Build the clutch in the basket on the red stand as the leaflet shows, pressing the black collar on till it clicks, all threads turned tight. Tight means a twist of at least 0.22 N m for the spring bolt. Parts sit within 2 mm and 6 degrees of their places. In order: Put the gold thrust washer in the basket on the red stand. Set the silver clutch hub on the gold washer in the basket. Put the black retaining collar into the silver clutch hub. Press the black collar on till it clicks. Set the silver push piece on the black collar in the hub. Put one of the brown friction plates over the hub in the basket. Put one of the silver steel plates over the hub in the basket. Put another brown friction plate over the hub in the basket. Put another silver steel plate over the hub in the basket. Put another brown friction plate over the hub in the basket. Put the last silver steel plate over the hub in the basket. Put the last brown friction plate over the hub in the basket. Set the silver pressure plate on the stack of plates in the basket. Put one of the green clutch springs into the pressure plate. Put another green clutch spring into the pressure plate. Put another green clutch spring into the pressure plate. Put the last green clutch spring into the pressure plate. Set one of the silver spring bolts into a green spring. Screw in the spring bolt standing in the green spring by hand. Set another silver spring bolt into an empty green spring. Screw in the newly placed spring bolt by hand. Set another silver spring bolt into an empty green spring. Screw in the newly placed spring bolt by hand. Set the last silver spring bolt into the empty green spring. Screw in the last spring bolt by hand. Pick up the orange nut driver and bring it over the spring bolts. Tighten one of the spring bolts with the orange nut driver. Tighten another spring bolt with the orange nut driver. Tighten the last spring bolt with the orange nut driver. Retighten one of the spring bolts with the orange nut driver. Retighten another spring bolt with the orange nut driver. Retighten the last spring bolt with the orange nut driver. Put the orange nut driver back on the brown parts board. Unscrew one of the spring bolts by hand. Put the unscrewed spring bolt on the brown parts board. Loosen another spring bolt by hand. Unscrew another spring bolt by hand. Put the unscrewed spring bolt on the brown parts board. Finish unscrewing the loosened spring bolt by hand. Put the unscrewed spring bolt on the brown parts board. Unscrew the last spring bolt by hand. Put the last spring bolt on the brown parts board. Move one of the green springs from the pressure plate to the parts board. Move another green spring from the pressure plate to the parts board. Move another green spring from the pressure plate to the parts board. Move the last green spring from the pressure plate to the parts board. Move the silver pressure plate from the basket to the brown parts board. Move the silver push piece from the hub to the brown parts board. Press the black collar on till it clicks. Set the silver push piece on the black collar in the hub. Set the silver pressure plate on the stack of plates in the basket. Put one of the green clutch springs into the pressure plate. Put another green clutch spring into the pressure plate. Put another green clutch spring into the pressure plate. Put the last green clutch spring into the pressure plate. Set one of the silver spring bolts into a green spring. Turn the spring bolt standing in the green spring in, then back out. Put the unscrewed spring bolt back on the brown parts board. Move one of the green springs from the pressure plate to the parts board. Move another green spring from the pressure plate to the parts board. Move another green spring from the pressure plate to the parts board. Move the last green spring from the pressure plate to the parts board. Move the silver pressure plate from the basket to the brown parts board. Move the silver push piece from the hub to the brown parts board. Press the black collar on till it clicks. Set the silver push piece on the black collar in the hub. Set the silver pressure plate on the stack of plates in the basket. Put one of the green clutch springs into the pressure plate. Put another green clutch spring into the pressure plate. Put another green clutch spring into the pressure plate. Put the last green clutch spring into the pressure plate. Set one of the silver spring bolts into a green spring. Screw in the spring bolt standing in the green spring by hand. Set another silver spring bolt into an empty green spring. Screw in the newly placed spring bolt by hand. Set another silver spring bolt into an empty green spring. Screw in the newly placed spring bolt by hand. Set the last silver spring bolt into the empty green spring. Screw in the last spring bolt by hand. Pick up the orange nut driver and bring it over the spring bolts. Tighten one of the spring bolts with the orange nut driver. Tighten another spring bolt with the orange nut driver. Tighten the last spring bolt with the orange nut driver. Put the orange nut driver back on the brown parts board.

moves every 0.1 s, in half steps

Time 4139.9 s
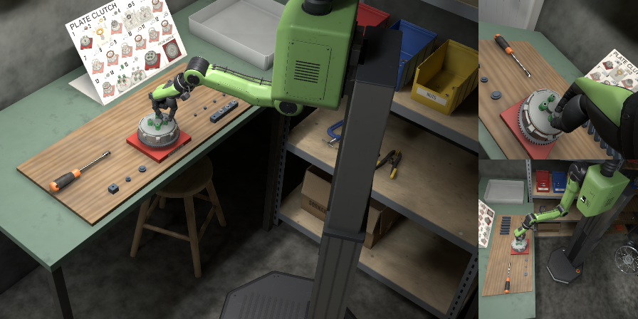C543 R456831657500600500407500537005t515533624i516561625m506544569r490541561e551790634

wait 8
Rt500503499i500497499m500500501r500500501
Rt500497500i500503500m500500502r500500502
Rt500495500i501505500m500500503r500500503
Rt496497500i505503500m500500503
Rt491501500i509500500m500500503r500500502
Rt487505500i511495500r500500502
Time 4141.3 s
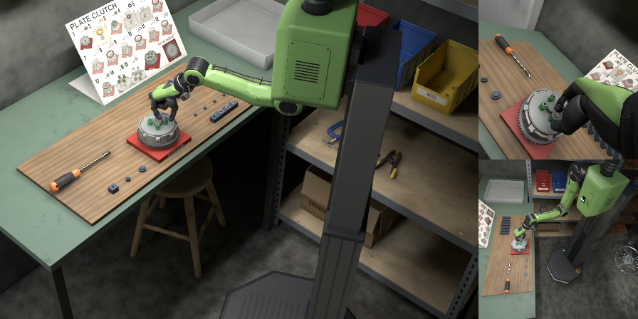C543 R456831657500600500407500537010t511529624i521565625m506543573r490541564e551790634

Rt489506500i509494500m500501502
Rt496507500i504494500r500500502
Rt502507499i498494499
Rt506507500i495493499m500500501
Rt506504500i496495499
